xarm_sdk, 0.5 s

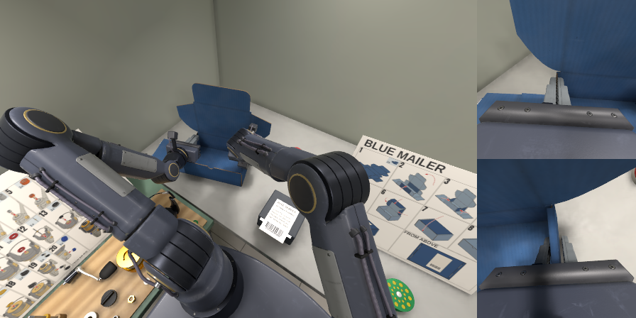R 460 277 25, 39 12 -91, 29 -96 -1, 20. L 414 492 76, 91 29 -30, 30 -95 -1, 2. Base. Head 33 52. Camera 32 41 667, 52 33 -79, 54 -84 0
right.set_servo_cartesian([460.1, 276.8, 25.1, -179.7, -24.3, 16.5])
right.set_gripper_position(154)
left.set_servo_cartesian([414.3, 492.0, 75.8, -179.0, -72.8, 16.5])
left.set_gripper_position(16)
base.move(0.0, 0.0, 0.0)
head.move(32.9, 52.0)

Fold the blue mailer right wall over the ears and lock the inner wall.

right.set_servo_cartesian([461.4, 276.7, 20.1, -179.8, -25.2, 16.5])
right.set_gripper_position(131)
left.set_servo_cartesian([413.8, 491.3, 68.5, -180.3, -74.3, 17.6])
left.set_gripper_position(0)
